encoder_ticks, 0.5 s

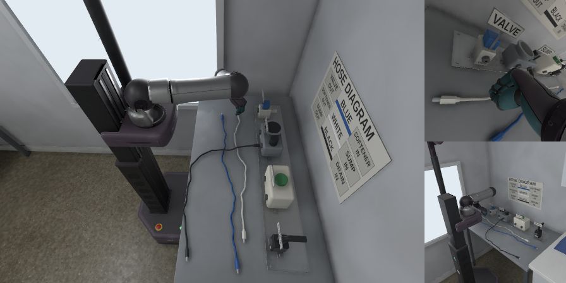R joints -12 93 60 87 62 -88 -37, 448 326 52, 1 1 -100, 83 -56 0, 0, tips 17 45 121, 22 52 126, 4 45 122, -12 49 121, -28 53 110. Torso joints 859. Base. Camera 364 -591 975, -6 60 -80, 100 5 -4
1907,3110,2734,3043,2751,1044,1628,0,17,45,121,22,52,126,4,45,122,-12,49,121,-28,53,110,859,0,0,2048

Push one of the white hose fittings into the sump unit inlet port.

1869,3101,2724,3014,2720,1108,1529,51,14,13,123,22,80,126,4,78,125,-12,78,122,-28,81,110,859,0,0,2048
